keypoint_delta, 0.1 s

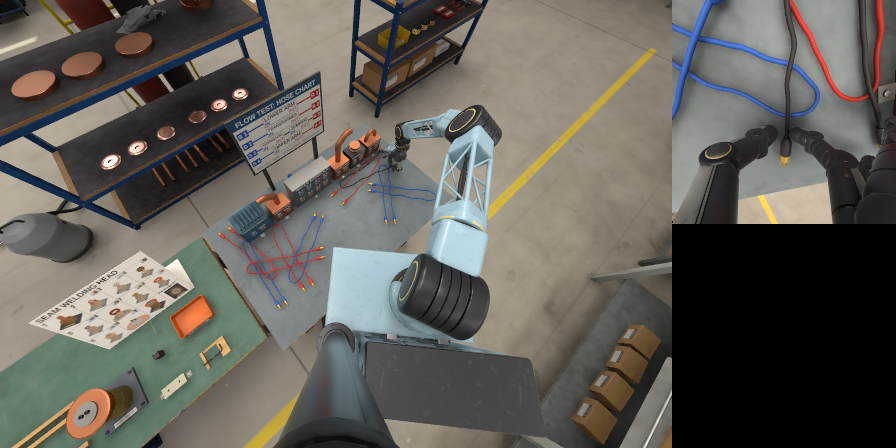R 339 1108 836, 0 100 1, -38 -1 93, 14, tips 0 -20 176, 30 124 157, 0 18 178, -30 118 163. Base. Head 5 68. Camera 1132, 0 92 38, 100 0 0

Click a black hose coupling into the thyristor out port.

R500503500498500505502500496t500501500i500500500m500500500r500503497 B500500500 E499500
